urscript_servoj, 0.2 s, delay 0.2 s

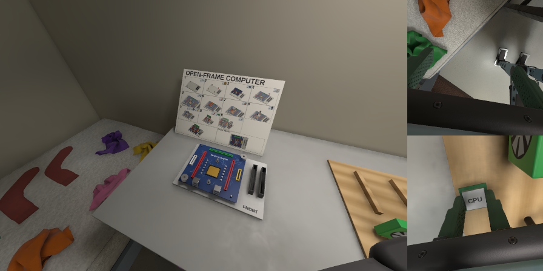R joints 121 143 -95 124 87 -86 -85, 111 -604 34, 0 0 -100, 92 -40 0, 29. L joints 126 94 -85 124 -85 97 -150, 358 460 103, -1 0 -100, 0 -100 0, 110. Torso joints 335. Base. Camera 220 -15 443, 74 -13 -66, -17 -99 0
servoj([2.1200, 2.4882, -1.6513, 2.1686, 1.5231, -1.4961, -1.4768]) # right
rq_move(188) # right
servoj([2.1948, 1.6478, -1.4880, 2.1627, -1.4852, 1.7014, -2.6215]) # left
rq_move(0) # left
set_torso([0.335])
set_base([0.000, 0.000, 0.0000])

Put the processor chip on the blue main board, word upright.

servoj([2.0722, 2.4738, -1.3975, 2.1656, 1.6883, -1.6602, -1.4190]) # right
rq_move(197) # right
servoj([2.1963, 1.6474, -1.4864, 2.1621, -1.4839, 1.7034, -2.6215]) # left
set_torso([0.334])
set_base([0.000, 0.000, 0.0001])
